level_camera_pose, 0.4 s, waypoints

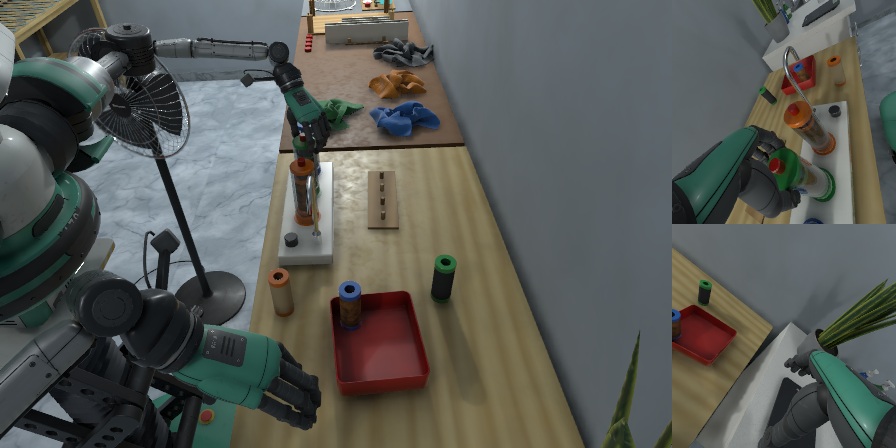R -111 502 271, 0 100 0, 100 0 0, 96, tips 15 -12 123, 21 106 124, 4 106 125, -13 107 122, -28 104 102. L -107 620 1001, -1 100 0, -61 -1 79, 51, tips 14 -14 124, 21 -80 125, 3 -79 125, -13 -73 121, -28 -75 109. Base. Camera 806, -3 66 75, 100 4 0
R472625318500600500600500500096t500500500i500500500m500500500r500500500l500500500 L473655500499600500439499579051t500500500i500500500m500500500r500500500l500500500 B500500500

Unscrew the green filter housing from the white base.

R472626317 L473656500499600500401499516037t504479496i499512499m500507499
